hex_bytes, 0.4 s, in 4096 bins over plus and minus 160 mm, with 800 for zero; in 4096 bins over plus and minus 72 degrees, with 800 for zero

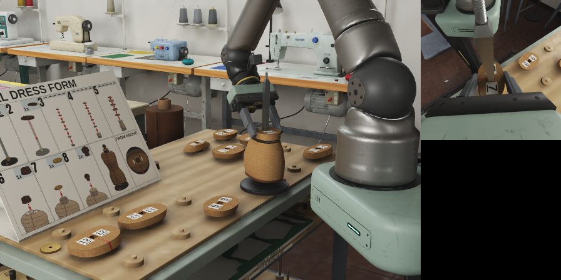R 127 342 1272, 28 70 -65, -91 -1 -41, 57. Base. Camera 492, 0 27 96, 100 1 0

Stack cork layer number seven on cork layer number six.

7D98068218028038025C0800800800
